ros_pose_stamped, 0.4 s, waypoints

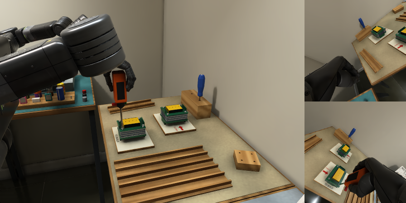R 425 31 232, -1 -5 -100, 100 -1 -1, 36, tips 15 21 124, 20 71 125, 4 72 125, -13 72 122, -28 68 109. L 358 380 202, 1 -1 -100, -100 0 -1, 0, tips 14 -41 125, 21 -51 126, 4 -52 125, -13 -51 122, -27 -53 109. Base. Camera 309 -730 529, 27 87 -42, 96 -30 0
right_pose: {position: {x: 0.4245, y: 0.0309, z: 0.2315}, orientation: {x: 0.710, y: 0.704, z: -0.022, w: 0.013}}
right_gripper: {position: 0.0358}
right_thumb: {thumb_x: 0.0149, thumb_y: 0.0208, thumb_z: 0.1244}
right_index: {index_x: 0.0198, index_y: 0.0714, index_z: 0.1255}
right_middle: {middle_x: 0.0036, middle_y: 0.0719, middle_z: 0.1253}
right_ring: {ring_x: -0.0127, ring_y: 0.0720, ring_z: 0.1218}
right_little: {little_x: -0.0277, little_y: 0.0679, little_z: 0.1093}
left_pose: {position: {x: 0.3581, y: 0.3800, z: 0.2024}, orientation: {x: 0.706, y: -0.708, z: 0.004, w: 0.000}}
left_gripper: {position: 0.0000}
left_thumb: {thumb_x: 0.0141, thumb_y: -0.0407, thumb_z: 0.1251}
left_index: {index_x: 0.0209, index_y: -0.0509, index_z: 0.1258}
left_middle: {middle_x: 0.0042, middle_y: -0.0516, middle_z: 0.1254}
left_ring: {ring_x: -0.0126, ring_y: -0.0507, ring_z: 0.1218}
left_little: {little_x: -0.0273, little_y: -0.0525, little_z: 0.1091}
base: {forward: 0.0000, left: 0.0000, turn_left: 0.000}

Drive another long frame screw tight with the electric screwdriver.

right_pose: {position: {x: 0.4233, y: 0.0311, z: 0.2268}, orientation: {x: 0.709, y: 0.704, z: -0.024, w: 0.013}}
right_gripper: {position: 0.0205}
right_thumb: {thumb_x: 0.0169, thumb_y: 0.0597, thumb_z: 0.1094}
right_index: {index_x: 0.0198, index_y: 0.0499, index_z: 0.1194}
right_middle: {middle_x: 0.0039, middle_y: 0.0597, middle_z: 0.1211}
right_ring: {ring_x: -0.0125, ring_y: 0.0647, ring_z: 0.1204}
right_little: {little_x: -0.0276, little_y: 0.0678, little_z: 0.1093}
left_pose: {position: {x: 0.3577, y: 0.3801, z: 0.2025}, orientation: {x: 0.706, y: -0.708, z: 0.004, w: 0.001}}
left_thumb: {thumb_x: 0.0150, thumb_y: -0.0437, thumb_z: 0.1244}
left_index: {index_x: 0.0207, index_y: -0.0508, index_z: 0.1257}
left_ring: {ring_x: -0.0126, ring_y: -0.0501, ring_z: 0.1217}
left_little: {little_x: -0.0272, little_y: -0.0524, little_z: 0.1091}
base: {forward: 0.0000, left: 0.0001, turn_left: 0.000}
